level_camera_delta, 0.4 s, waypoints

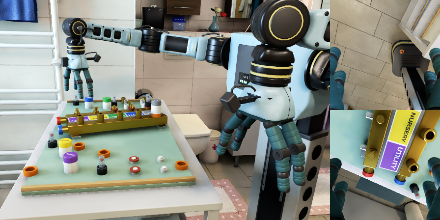R -305 273 1029, 0 100 0, 64 0 -77, 112, tips 19 -65 131, 19 64 131, -19 64 131, -19 -64 131. L 161 225 433, 0 100 0, -54 0 84, 112, tips 19 66 131, 19 -66 131, -19 -66 131, -19 66 131. Base. Camera 432, 1 31 95, 100 -4 0

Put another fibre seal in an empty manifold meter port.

R507502491500500500479t500511500i500489500m500489500r500511500 L500500500 B500500500
